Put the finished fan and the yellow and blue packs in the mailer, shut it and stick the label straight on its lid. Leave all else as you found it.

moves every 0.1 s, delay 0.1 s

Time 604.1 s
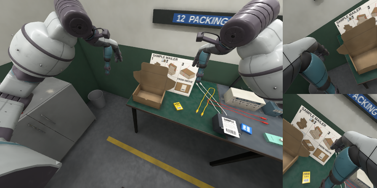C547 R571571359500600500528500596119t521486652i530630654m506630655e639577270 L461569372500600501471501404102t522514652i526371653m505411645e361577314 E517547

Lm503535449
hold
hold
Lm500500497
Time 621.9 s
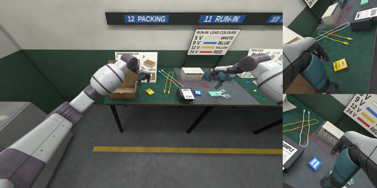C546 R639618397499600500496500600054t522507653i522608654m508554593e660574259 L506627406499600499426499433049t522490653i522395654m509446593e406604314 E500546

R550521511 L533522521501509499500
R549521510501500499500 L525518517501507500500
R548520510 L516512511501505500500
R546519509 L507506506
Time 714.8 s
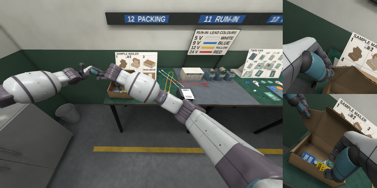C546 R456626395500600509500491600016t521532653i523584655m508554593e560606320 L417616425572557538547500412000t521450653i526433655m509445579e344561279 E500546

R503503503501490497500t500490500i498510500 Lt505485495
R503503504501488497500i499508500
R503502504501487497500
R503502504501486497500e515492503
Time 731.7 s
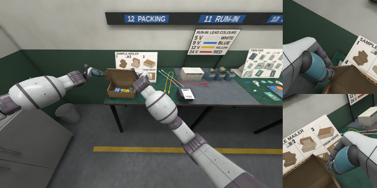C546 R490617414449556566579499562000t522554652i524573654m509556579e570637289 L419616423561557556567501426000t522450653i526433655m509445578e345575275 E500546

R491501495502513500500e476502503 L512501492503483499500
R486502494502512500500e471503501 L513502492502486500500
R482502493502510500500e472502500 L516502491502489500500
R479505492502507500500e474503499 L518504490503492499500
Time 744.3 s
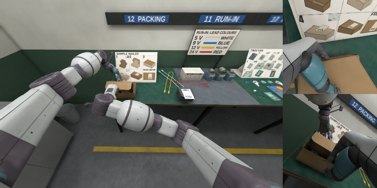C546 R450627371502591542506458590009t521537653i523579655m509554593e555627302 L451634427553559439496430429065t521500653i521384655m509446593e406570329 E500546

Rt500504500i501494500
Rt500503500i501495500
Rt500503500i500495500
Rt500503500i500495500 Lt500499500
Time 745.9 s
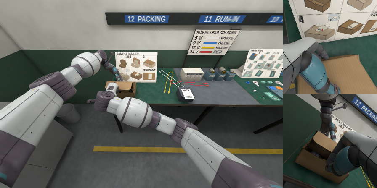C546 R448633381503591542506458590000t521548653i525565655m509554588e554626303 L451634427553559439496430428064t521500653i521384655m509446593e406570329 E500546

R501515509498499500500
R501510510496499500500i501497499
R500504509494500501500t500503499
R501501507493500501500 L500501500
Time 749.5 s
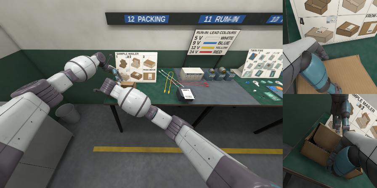C546 R449644389500600509506491599000t521548653i525565655m509554584e547624306 L451636426554568450494443418063t525499654i521387654m509446590e391575321 E500546

L501505497504500500500i500501501m500500501
R500499497 Lt496500500i500498500
R500498491e503500500 Li500499500m500500502
R502495484t501503499e506502499 Lt495501500i500498500
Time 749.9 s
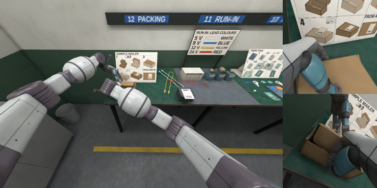C546 R449644388500600509507491599000t521548653i525565655m509553584e547624306 L451636426554569452494446416063t525499653i521386655m509446591e389576319 E500546

R506489480 Lt495500500
R509486477 L500502498503500500500t495500500
R512483478 L499502498505500499500t495500500
R511484479 L499503498506500499500
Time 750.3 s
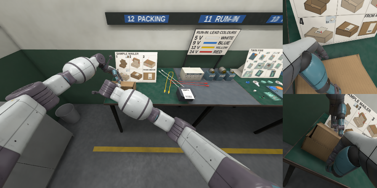C546 R452639379500600509506491599000t521548652i525565655m509554585e552626304 L451637425554570453494448415065t522500653i521384655m509446593e386577317 E500546

R509486482 L499504498507500499500
R506491489 L499504497507500500500t496499500e485502489
R503497496 L499505497507500500500e485502489
L499503498508500499500
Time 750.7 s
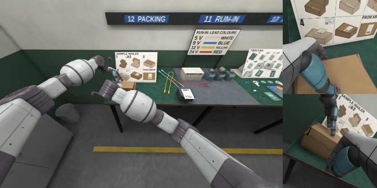C546 R455634373500600509506491599000t521548652i525565655m509554585e554627303 L451638424554574459494455411065t521500653i521384655m509446593e383578315 E500546

L499505497508500499500
L499504497508500499500
L499504497507500499500
L499504498507500499500
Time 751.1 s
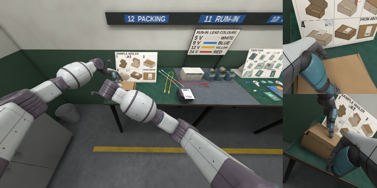C546 R455634372500600509506491599000t521548652i525565655m509554585e554627303 L451639424555578468493466406064t520500654i521384655m509446593e376580309 E500546

L499504498507500499500
L499505498506500499500t498499500
L500504498506500499500t499499499
L500503498506500500500
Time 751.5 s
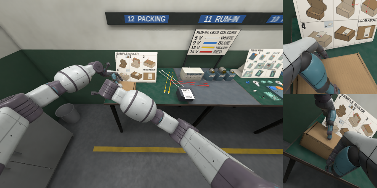C546 R455634372500600509506491599000t521548652i525565655m509554585e554627303 L451640423555579475493474404065t520500653i521384655m509446593e373582306 E500546

L500504498506500500500
L500505499505500499500
L500504499505500499500t500499500
L500504499
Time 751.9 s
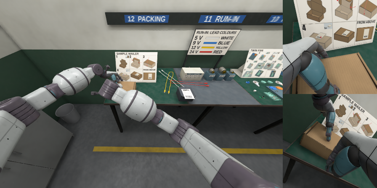C546 R455634372500600509506491599000t521548652i525565655m509554585e554627303 L451641423556581481493481402065t521500652i521384655m509446593e371583303 E500546

Lt499498501
hold
hold
L501499501
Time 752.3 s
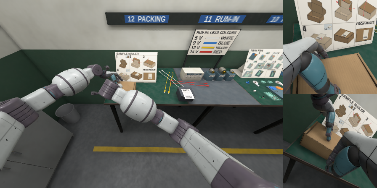C546 R455634372500600509506491599000t521548652i525565655m509554585e554627303 L451641423556581482493483402065t522500653i521384655m509446593e370584303 E500546

L501492502
L501485504
L500482504t500501500e498490503
L500488503t501501500
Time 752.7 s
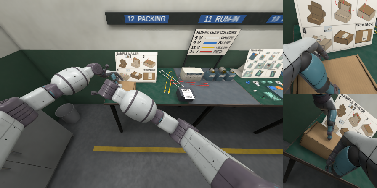C546 R455634372500600509506491599000t521548652i525565655m509554585e554627303 L451637423556581483493484402063t520499653i521384655m509446593e370582303 E500546

L500495502
hold
hold
R510500499502500500500e512499499 L495492500
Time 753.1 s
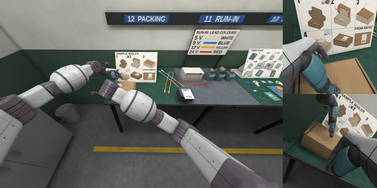C546 R455634372500600509506491599000t521548652i525565655m509554585e554627303 L451634424556581483493484402064t521499653i521384655m509446593e370580303 E500546

R523499498504501500500t500499500i500501501m500500501e525502496 L489483500501501500500t500497500i500504500
R537499497506501501500t500491500i499510501m500500504e538505490 L486479501503506501500t500493500i500507500
R547500495508501501500t500485501i498517501m499500507e548507484 L487484500504511502500t500490500i500510500
R553499495510502501500t500485500i498517499e554505481 L490488501505514503500t500489500i500510500
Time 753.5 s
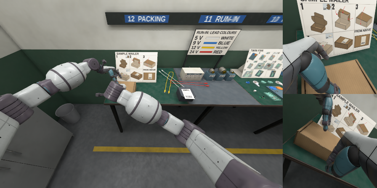C546 R464634372500599515507486599000t521546652i525567656m509554587e564628301 L447629425555582483489486402059t521497653i521388655m509446593e368578303 E500546

R555499495510502500500t500491500e556504478 L493494501506516504500t500490500i500511500
R555499496510502500500m500500501e556501475 L495497501506517503500t500490500i500511500
R555499496510502501500e556498472 L494497501506517503500t500491500i500511500
R555500496510502501500e557495470 L495496500507517503500t500491500i501510500
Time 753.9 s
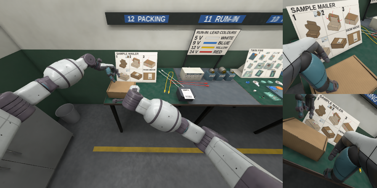C546 R488633371499596530510471595016t521532653i523584655m508554592e588629291 L443625425546586479468494406040t521484653i521402655m509446593e370577305 E500546

R555500495510501500500e556493468 L495497500507517503500t500491500i501511500
R555500495510501500500t500501500e554490466 L495496500506517504500t500491500i501507500
R555500495510502501500e553486463 L495496501506517504500t500490500i500505500
R556499496510502501500e551483462 L495496501506517503500t500500499i500502500
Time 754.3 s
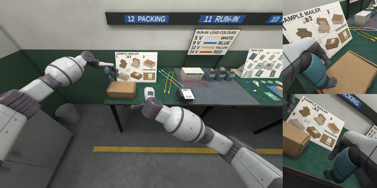C546 R512632369499590544512457589017t521532653i523584655m508554593e613626278 L440624425536591477445501417022t521473654i522414655m509446593e374577308 E500546

R556500496510502500500e549480461 L494497499506517503500t501496499i501509499m500500498
R555501495510502500500e546477460 L495498499506517504500t500498500i500503500m499500500
R555499496510502501500e544473460 L494495500506517504500t500498500i500502500m500500501
R555500496510502501500e541470460 L495496500506517504500t501492498i501507498m500500498
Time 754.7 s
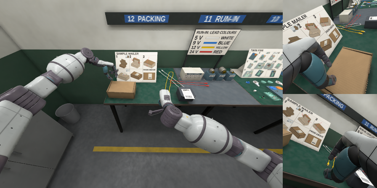C546 R539631368500581559516442580016t521533653i523584655m508554593e639614256 L437622425524595479423505436014t522467653i523420655m508446592e379575313 E500546

R555501496510502501500e537468462 L495497500506517504500t500499500i500499500m500500501
R555501496510501501500e533467463 L494496500506517503500t500500501m500500501
R555501496511501500500e530466466 L494497499506517503500
R555500496511502500500e526465470 L495497499506516504500
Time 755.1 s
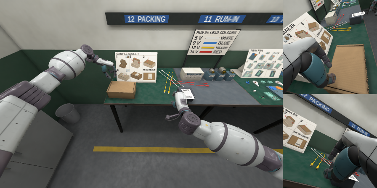C546 R560631367500573569519433571016t521533653i523584655m508554593e651603244 L434621425515597483411506456011t522465653i523421654m508446593e382573316 E500546

R554500496510502501500e522466474 L494496499506516504500
R553500497510502501500e518468478 L494496499506517504500
R549501497509502501500e514471483 L495498499506517504500
R538500498507502500500 L495497500506516504500
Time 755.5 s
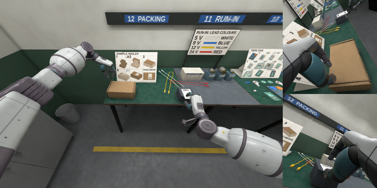C546 R587630366501560580521421558016t521533653i523584655m508554593e663585230 L431620425505600492401504483013t522466654i523419655m508446593e386569320 E500546

R526501498505501500500 L495498499506515503500
R513500499 L495498499504512502500
L496498500503508502500
hold
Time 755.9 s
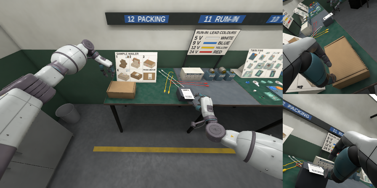C546 R596630365502555584522418553016t521533653i523584655m508554593e664581228 L429619425501600499400501504013t522466654i523419655m508446593e388568321 E500546

L500500500500501501500
hold
hold
R499506506
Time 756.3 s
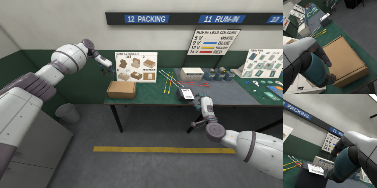C546 R596630365502555584522418553016t521533653i523584655m508554593e664581228 L429619425500600500400500506013t522466654i523419655m508446593e388567321 E500546

R498513511
R497517515500501500500
R498518517
R499516517
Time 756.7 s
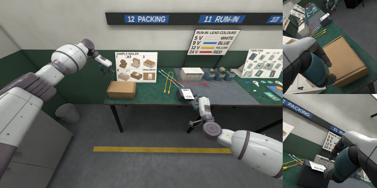C546 R595635369503555584522418553016t521533653i523584655m508554593e662588230 L429619425499600500400499506013t522466654i523419655m508446593e388567321 E500546

R500512515
R500509513e494510508
R500507511
R501504507
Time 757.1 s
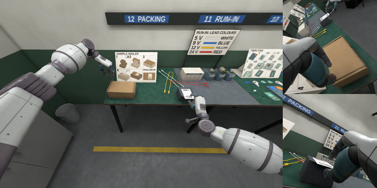C546 R595641376503555584522418553016t521533653i523584655m508554593e658595233 L429619425499600500400499506013t522466654i523419655m508446593e388567321 E500546

R500502502
hold
hold
Rt500502500i500498500
Rt500503500i500497500
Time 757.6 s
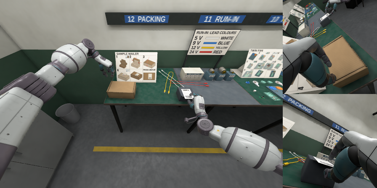C546 R595642378503555584522418553016t521533653i523584655m508554593e657596234 L429619425499600500400499506013t522466654i523419655m508446593e388567322 E500546

Ri500497500
Rt500503500i500497500
Ri500497500
Rt500503500i500497500
Ri500496500
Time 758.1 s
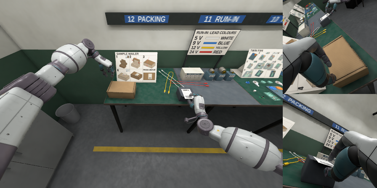C546 R595642378503555584522418553010t522537653i523580655m508554593e657596234 L429619425499600500400499506013t522466654i523419655m508446593e388567321 E500546

Rt500503500
Ri501496500
Rt500503500i501496500
hold
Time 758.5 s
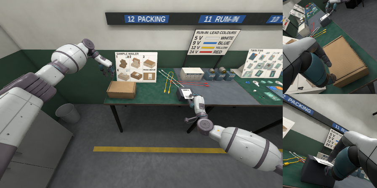C546 R595642378503555584522418553004t522540653i524575655m508554593e657596234 L429619425499600500400499506013t522466654i523419655m508446593e388567321 E500546

Rt500503500i500496500
Ri500496500
Rt499503500i500496500
Ri500496500
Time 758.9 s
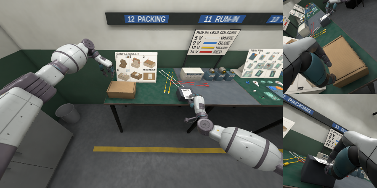C546 R595642378503555584522418553000t522543653i524571655m508554593e657596234 L429619425499600500400499506013t522466654i523419655m508446593e388567321 E500546

Rt500503500i501495500
Rt500503501
Rt500503501i500499500
Rt501504499i501494498m500500499
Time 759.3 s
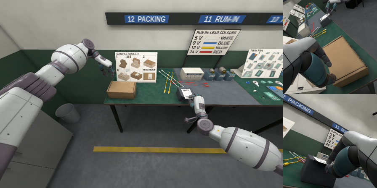C546 R595642378503555584522418553000t521545654i525567656m508554593e657596234 L429619425499600500400499506013t522466654i523419655m508446593e388567321 E500546

Rt502510496i502488496m500500496
Rt502515494i503483493
Rm500500496
Rt502515495i503483494m500500496
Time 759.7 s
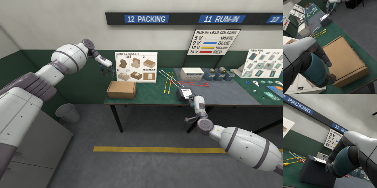C546 R595642378503554584522418552000t522547652i525566655m508554589e657596234 L429619425499600500400499506013t522466654i523419655m508446593e388567321 E500546

Rm500500496
Rt501514495m500500496
Rm501500496
Rm501500496
